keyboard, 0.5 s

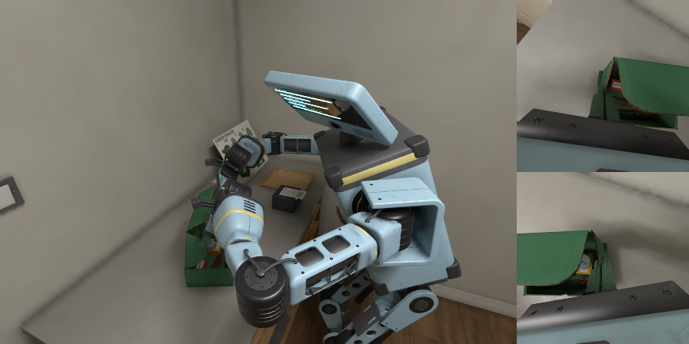R -186 569 917, -52 85 -7, -19 -3 98, 2. L -182 569 671, -53 85 3, 9 2 100, 2. Base. Camera 754, -1 44 90, 100 2 0

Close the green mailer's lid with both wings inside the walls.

R> d1 s16 k3 e17 x2 L> w12 i2 q12 x2
